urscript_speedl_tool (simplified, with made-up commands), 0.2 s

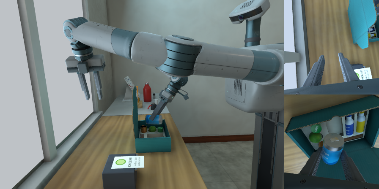R 50 306 921, -57 82 0, -33 -23 -91, 52. L -203 123 683, 1 93 37, 100 0 -2, 40. Base. Camera 1248, -1 18 98, 100 5 0

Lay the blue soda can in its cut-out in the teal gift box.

right: speedl(in_tool([0.075, 0.052, 0.059, 0.03, -0.02, -0.84]), a=5)
right: rq_move(162)
left: speedl(in_tool([-0.001, 0.000, -0.001, 0.00, 0.00, 0.00]), a=5)
left: rq_move(175)
set_base([0.000, 0.000, 0.00])
